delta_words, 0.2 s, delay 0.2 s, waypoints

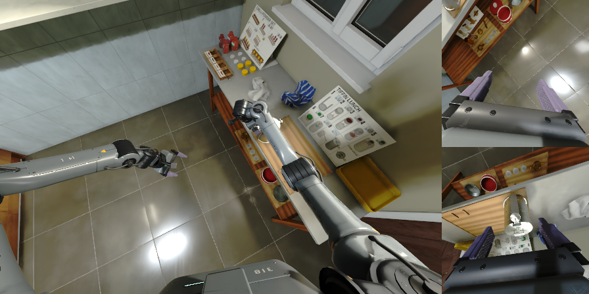R 186 717 428, 46 87 17, -33 0 94, 94. L -212 724 196, 39 91 10, -45 28 -85, 94. Base. Camera 952, 0 93 38, 100 0 0

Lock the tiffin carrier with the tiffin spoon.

R left 13 up 15 near 4 tipaway 0 open 1 L right 0 B500500500
